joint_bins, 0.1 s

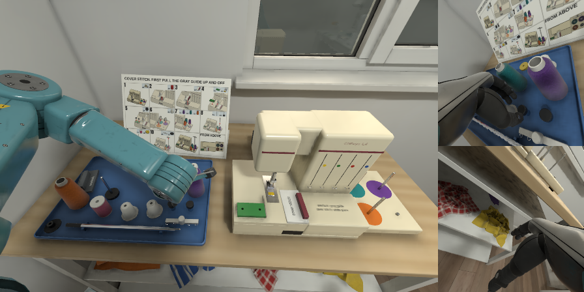R joints -23 38 1 114 20 -43 20, 341 -361 678, 0 0 -100, 100 0 0, 96, tips 15 -12 123, 21 106 124, 4 106 125. L joints 103 47 -120 135 57 -103 156, 384 274 869, 0 0 -100, -43 -90 0, 31, tips 15 -24 124, 24 -70 126, 6 -70 126. Torso joints 271. Base. Head 22 42. Camera 160 32 1333, 69 28 -67, 38 -93 0

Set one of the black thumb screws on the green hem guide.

128 128 128 128 128 128 128 255 128 128 128 128 128 128 128 128 128 124 127 126 125 124 130 129 82 128 128 128 128 128 128 128 128 128 128 128 128 128 128 128
